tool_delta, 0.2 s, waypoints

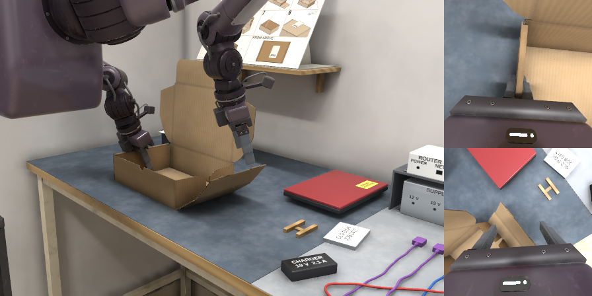R 56 279 1004, 26 96 14, 17 9 -98, 93. L -221 412 1300, 29 91 28, 69 0 -72, 9. Base. Camera 1239, 0 26 96, 100 -2 0

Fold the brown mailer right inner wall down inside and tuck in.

R517523501505506475503 L501499502500503500495 B500500500
